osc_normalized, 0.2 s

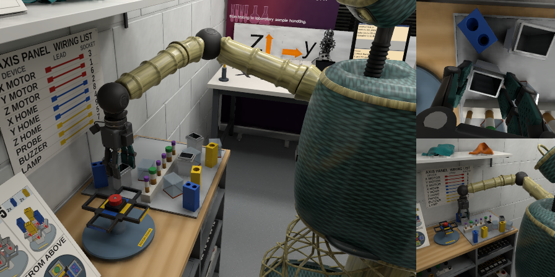R 729 148 84, 0 0 -100, -26 -97 0, 55. Camera 276 907 653, 20 -86 -48, -97 -24 3

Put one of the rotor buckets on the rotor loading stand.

[-0.001, 0.003, 0.074, 0.000, 0.000, 0.000, 0.18]
